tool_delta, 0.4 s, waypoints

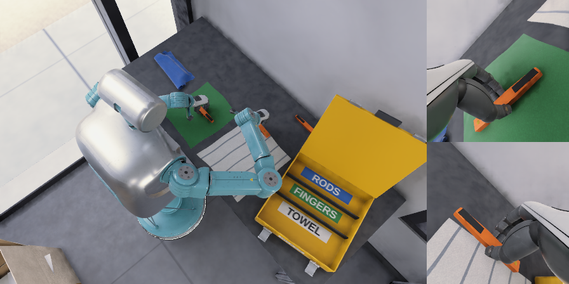R 162 1262 620, 2 100 -3, 80 0 61, 17, tips 15 30 124, 20 62 125, 4 61 126. L -113 1321 736, 2 100 2, -78 2 -62, 17, tips 16 -28 124, 21 -60 125, 4 -60 126. Base. Camera 1339, -4 92 39, 100 4 0

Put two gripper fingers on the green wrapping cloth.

R500500500500500500485t501515496i500491497m500494498 L499500503500500500485t502483495i500511496m501507497 B500500500
